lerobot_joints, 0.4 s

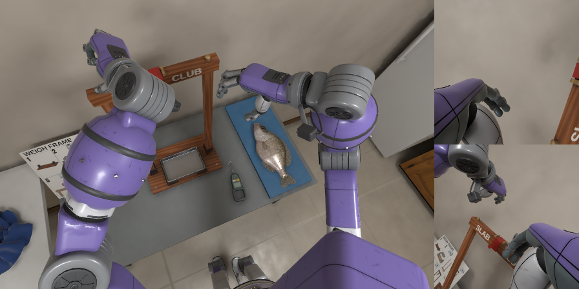R joints 107 23 -28 92 72 -102 28, 446 -61 1495, 22 31 -93, 79 50 35, 61, tips 15 9 125, 24 85 125, 6 85 125, -10 41 66. L joints 141 23 -97 67 58 -82 17, 594 198 1535, 41 62 -67, -91 22 -35, 70, tips 15 -4 125, 23 -89 126, 7 -89 125, -10 -40 66. Torso joints 534. Base. Camera 184 88 1946, 37 -16 -92, -33 -94 3
{"right_j1.pos": 106.5, "right_j2.pos": 23.1, "right_j3.pos": -27.5, "right_j4.pos": 91.7, "right_j5.pos": 71.9, "right_j6.pos": -102.3, "right_j7.pos": 28.0, "right_grip.pos": 64, "right_thumb_x.pos": 15.2, "right_thumb_y.pos": 8.9, "right_thumb_z.pos": 124.6, "right_index_x.pos": 23.8, "right_index_y.pos": 84.9, "right_index_z.pos": 125.4, "right_middle_x.pos": 6.3, "right_middle_y.pos": 85.0, "right_middle_z.pos": 125.3, "right_ring_x.pos": -10.0, "right_ring_y.pos": 40.6, "right_ring_z.pos": 66.1, "left_j1.pos": 141.1, "left_j2.pos": 22.8, "left_j3.pos": -96.5, "left_j4.pos": 66.6, "left_j5.pos": 58.5, "left_j6.pos": -81.7, "left_j7.pos": 17.4, "left_grip.pos": 73, "left_thumb_x.pos": 14.7, "left_thumb_y.pos": -4.3, "left_thumb_z.pos": 124.6, "left_index_x.pos": 23.3, "left_index_y.pos": -89.2, "left_index_z.pos": 125.6, "left_middle_x.pos": 6.7, "left_middle_y.pos": -89.5, "left_middle_z.pos": 125.3, "left_ring_x.pos": -9.9, "left_ring_y.pos": -40.2, "left_ring_z.pos": 65.8, "t1.pos": 534.2, "forward.pos": 0.0, "left.pos": 0.0, "turn_left.pos": 0.0}

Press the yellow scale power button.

{"right_j1.pos": 106.4, "right_j2.pos": 23.3, "right_j3.pos": -27.4, "right_j4.pos": 91.6, "right_j5.pos": 72.0, "right_j6.pos": -102.3, "right_j7.pos": 27.7, "right_grip.pos": 64, "right_thumb_x.pos": 16.0, "right_thumb_y.pos": 8.5, "right_thumb_z.pos": 124.3, "right_index_x.pos": 23.8, "right_index_y.pos": 85.3, "right_index_z.pos": 125.5, "right_middle_x.pos": 6.2, "right_middle_y.pos": 85.1, "right_middle_z.pos": 125.2, "right_ring_x.pos": -10.0, "right_ring_y.pos": 40.6, "right_ring_z.pos": 65.4, "left_j1.pos": 141.0, "left_j2.pos": 22.4, "left_j3.pos": -96.6, "left_j4.pos": 66.1, "left_j5.pos": 58.4, "left_j6.pos": -81.7, "left_j7.pos": 17.3, "left_grip.pos": 73, "left_thumb_x.pos": 14.7, "left_thumb_y.pos": -4.7, "left_thumb_z.pos": 124.6, "left_index_x.pos": 23.4, "left_index_y.pos": -89.0, "left_index_z.pos": 125.6, "left_middle_x.pos": 6.7, "left_middle_y.pos": -90.0, "left_middle_z.pos": 125.2, "left_ring_x.pos": -9.9, "left_ring_y.pos": -40.4, "left_ring_z.pos": 65.1, "t1.pos": 534.2, "forward.pos": -35.5, "left.pos": 44.9, "turn_left.pos": 2.5}
